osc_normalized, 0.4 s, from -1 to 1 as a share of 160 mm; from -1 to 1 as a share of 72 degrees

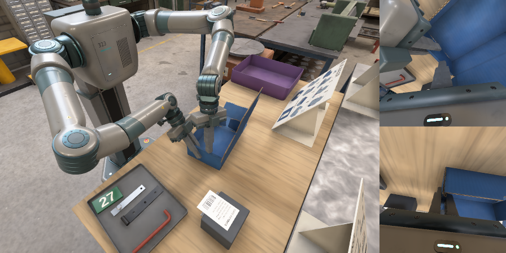R 622 -83 41, 60 2 -80, -3 100 0, 9. L 662 -77 95, 19 -21 -96, 47 88 -10, 0. Base. Camera 866 -519 694, -40 59 -70, 83 55 -1

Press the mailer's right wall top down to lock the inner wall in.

[0.003, 0.000, -0.002, 0.000, 0.000, 0.000, 0.89, 0.003, 0.000, -0.002, 0.000, 0.000, 0.000, 1.00, 0.000, 0.000, 0.000]
